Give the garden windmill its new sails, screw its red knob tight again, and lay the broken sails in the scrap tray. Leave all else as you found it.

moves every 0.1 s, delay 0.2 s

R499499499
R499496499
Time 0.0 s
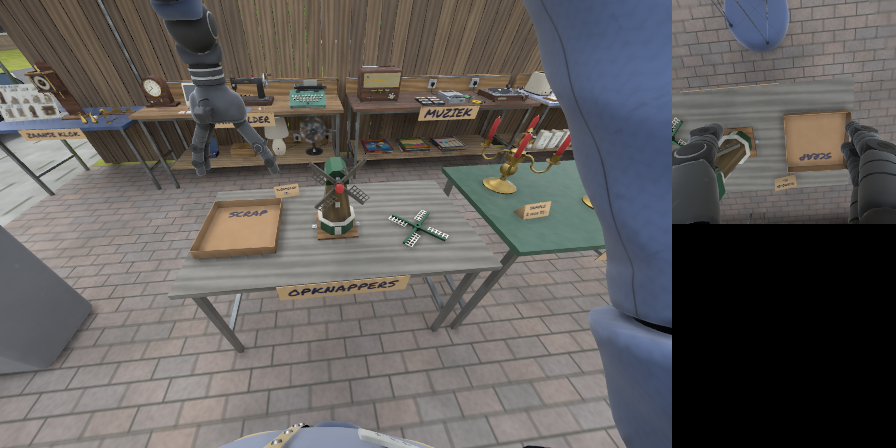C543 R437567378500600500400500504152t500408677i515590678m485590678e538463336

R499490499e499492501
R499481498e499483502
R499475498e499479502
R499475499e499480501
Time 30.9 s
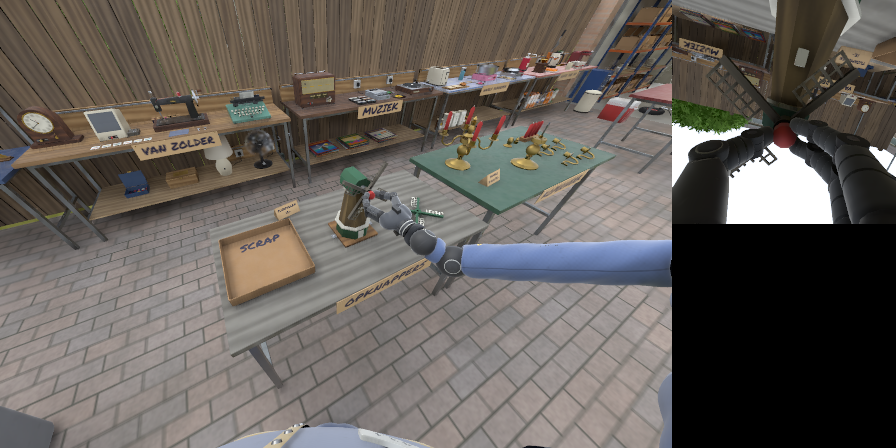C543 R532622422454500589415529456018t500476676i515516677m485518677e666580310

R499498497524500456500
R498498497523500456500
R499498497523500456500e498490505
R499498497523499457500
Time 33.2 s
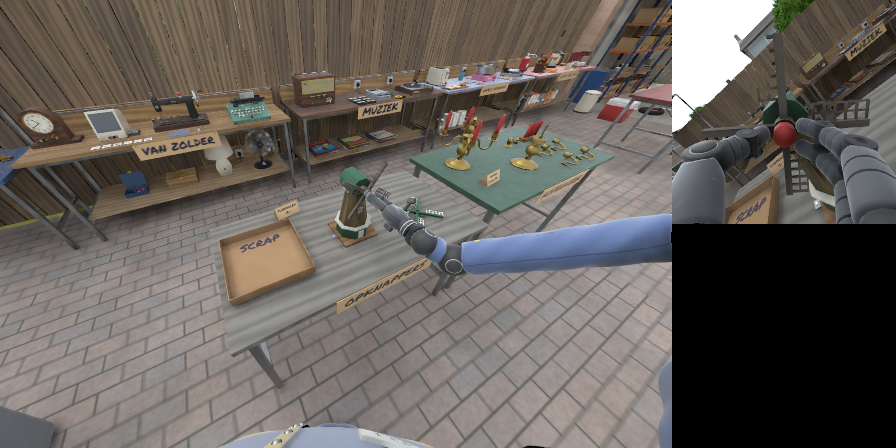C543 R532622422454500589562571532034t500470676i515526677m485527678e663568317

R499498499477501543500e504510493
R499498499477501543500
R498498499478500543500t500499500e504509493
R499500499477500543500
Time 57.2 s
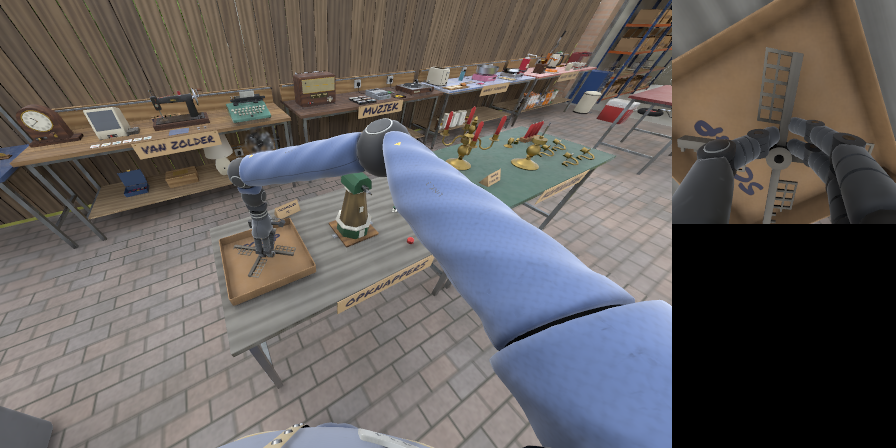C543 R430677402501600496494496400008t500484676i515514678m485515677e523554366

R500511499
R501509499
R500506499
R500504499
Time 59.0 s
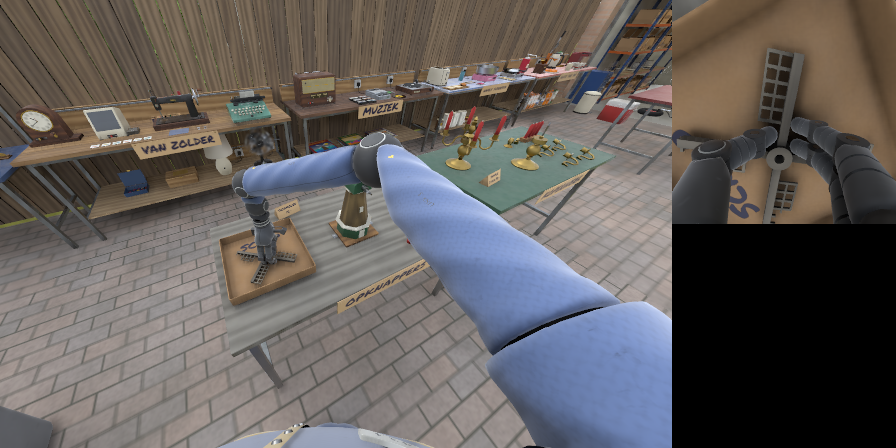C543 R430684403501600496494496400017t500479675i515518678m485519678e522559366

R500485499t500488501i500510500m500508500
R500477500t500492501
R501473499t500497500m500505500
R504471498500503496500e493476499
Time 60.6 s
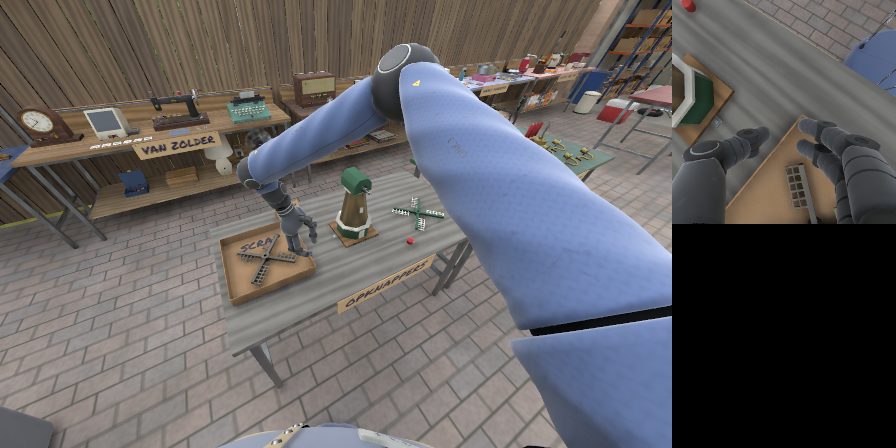C543 R475660395536593499454517413034t500471676i515528678m485528678e528522364

R551494496504511497500e537494503
R552494499504511498500e540494502
R552495500505511499500e543494501
R551495501505510500500e545496500
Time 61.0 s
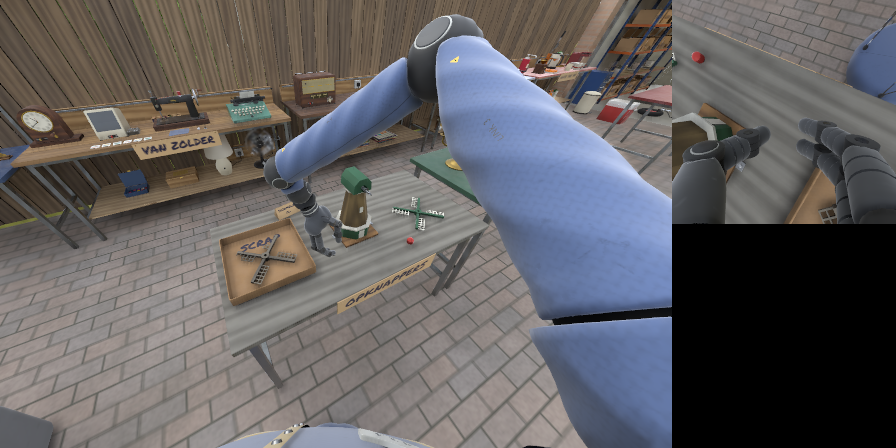C543 R498657394540592500441526424034t500471676i515528678m485528678e542513364

R551495503505510500500e546497498
R551496506504511501500e548498496
R551496508504511502500e550498494
R551496510504511503500e550500493
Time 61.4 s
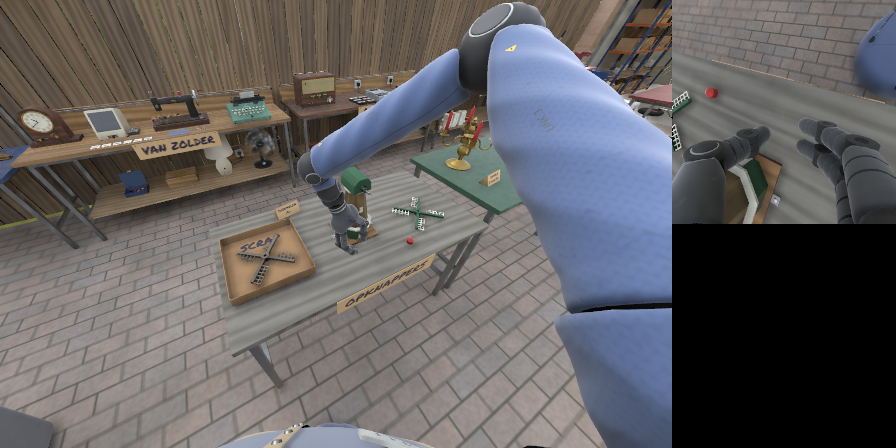C543 R521655395539592501429531436034t500471676i515528678m485528678e563510363

R550497512505511503500e550501491
R548498516505512504500e548503490
R548499518504511504500e549508489
R547499522503511504500e549515489
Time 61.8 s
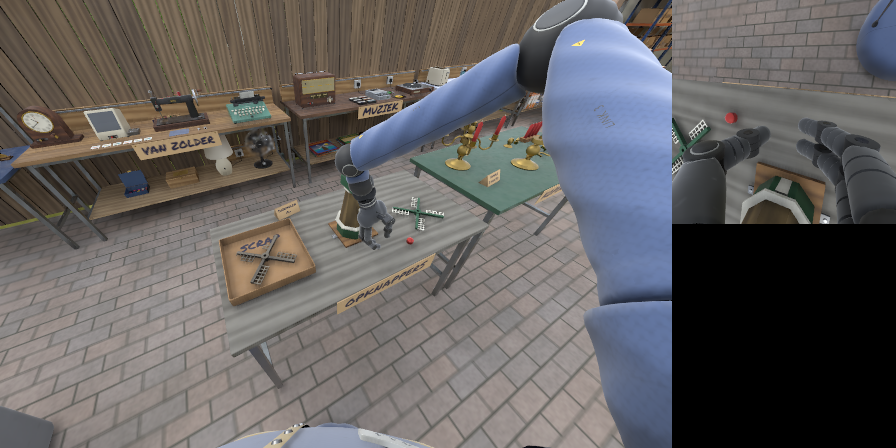C543 R543655400535594501418531451034t500471676i515528678m485528678e585508359

R545500524503511505500
R543500528504510505500
R541500531504510505500
R538501533503510505500e523513493
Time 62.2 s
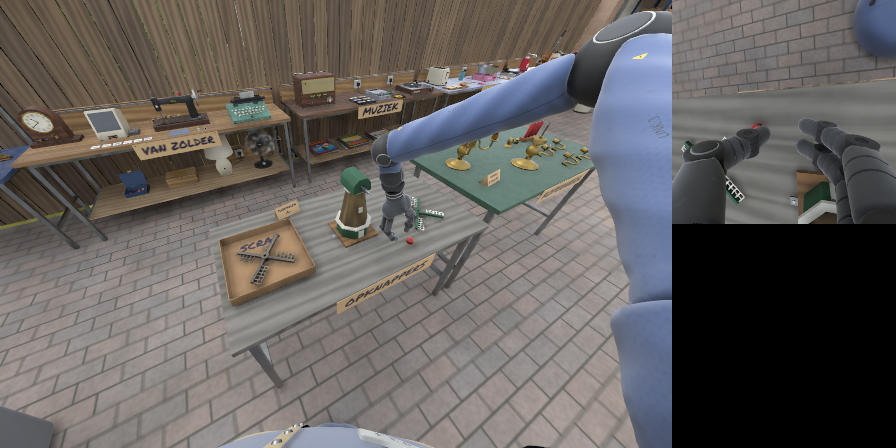C543 R564655410527596499409526467034t500471676i515528678m485528678e606512353

R536502536503510505500e522521495
R533503539503509505500e520530498
R532505540502509505500
R528506542502508505500
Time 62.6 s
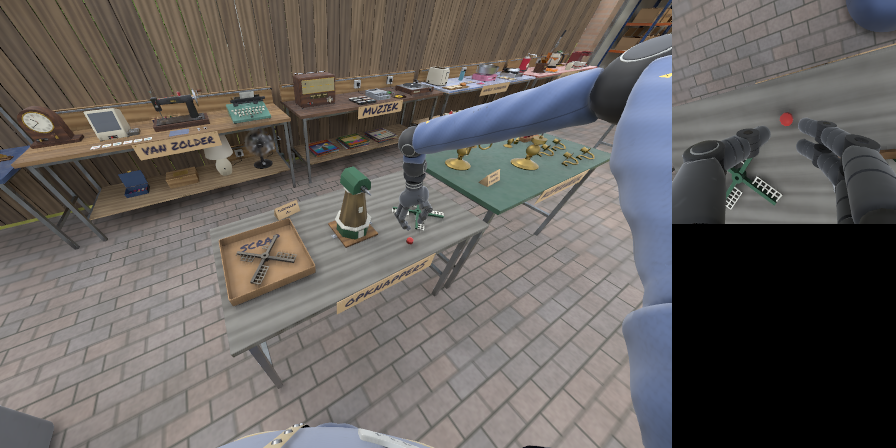C543 R580656426519598499403519483034t500471676i515528678m485528678e618518350

R524506543502508505500
R522506545503508504500e488530512
R521507545503508504500e483537515
R518509542502507504500
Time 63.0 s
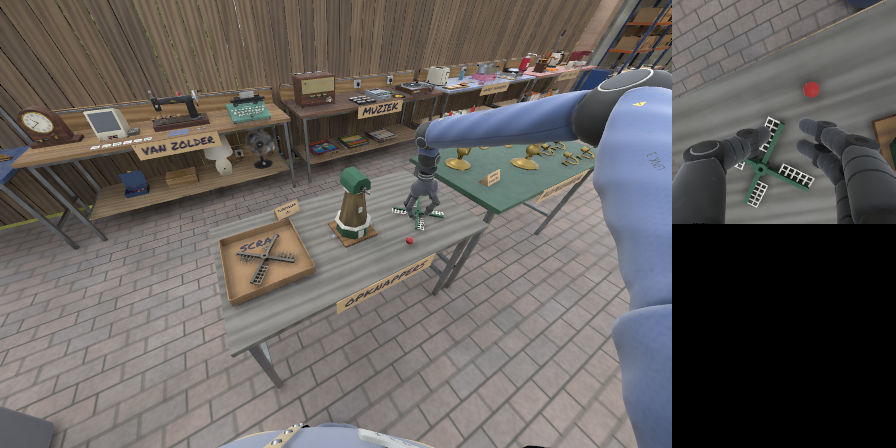C543 R593660445511599499401511496034t500471676i515528678m485528678e619529351

R515510539502507504500
R511510532502506503500
R507509524502505503500
R503509516501504502500
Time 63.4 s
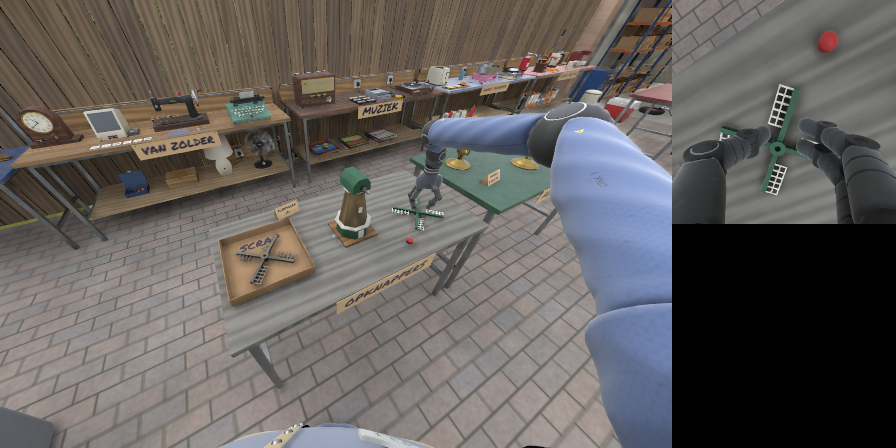C543 R602665463504600499400504508034t500471676i515528678m485528678e610542358

R501509509501504502500
R499505503
hold
hold
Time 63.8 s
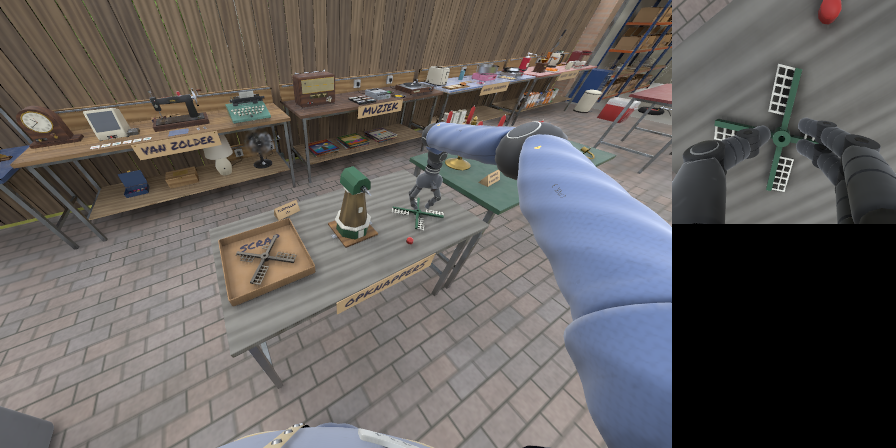C543 R604669469500600499401500514034t500471676i515528678m485528678e600552362

hold
hold
hold
hold
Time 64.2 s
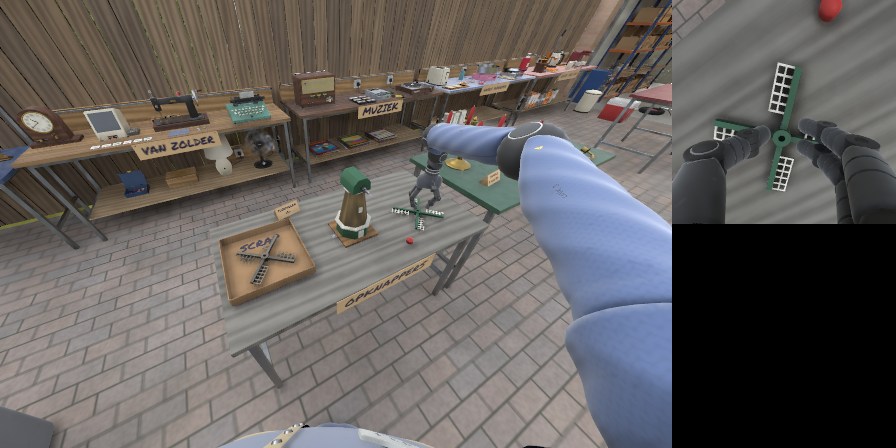C543 R604669470500600500401500514034t500471676i515528678m485528678e601553362

R498498497
hold
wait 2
R499507500t500501500i500498499m500499500
R498515501500499500500t500508498i500493498m500494499
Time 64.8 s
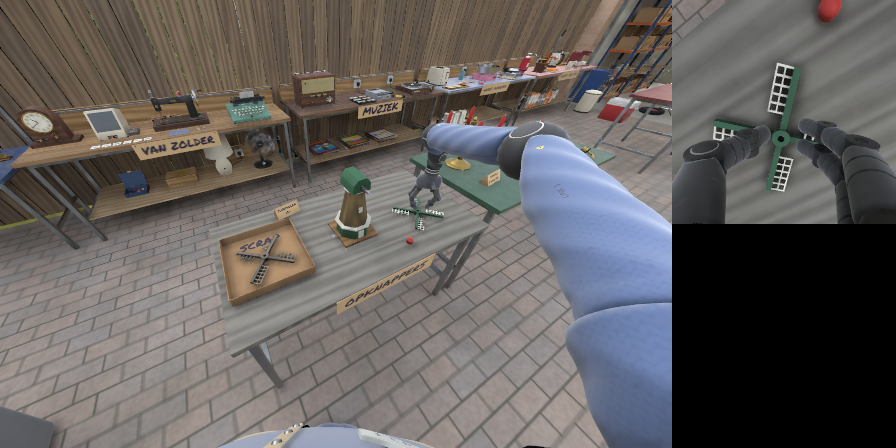C543 R603669469500600500401500514034t500471676i515528678m485528678e601552362

R498520501t500502500i500497500m500498500
R499520499t500508498i500493499m500493499
R499517498t500498501i500502501m500501501
R500514497t500497501
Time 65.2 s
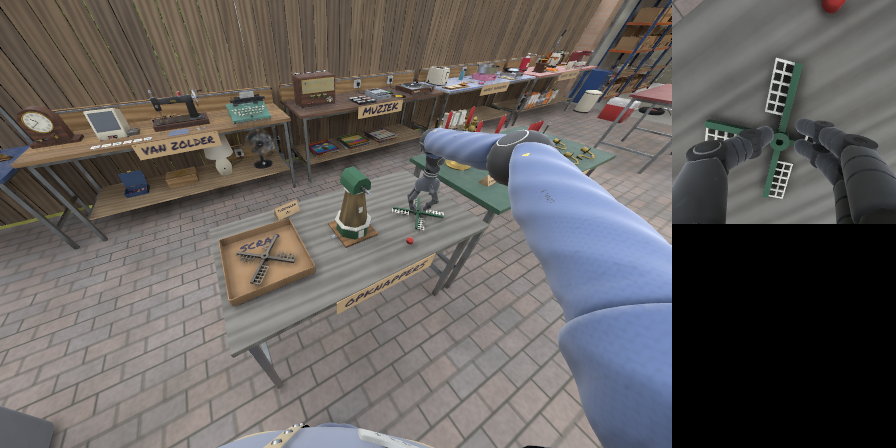C543 R603675470500600500401500513026t500475675i515524677m485525677e597558363

R499510497
R499508497
R499506498m500501500
R499504498
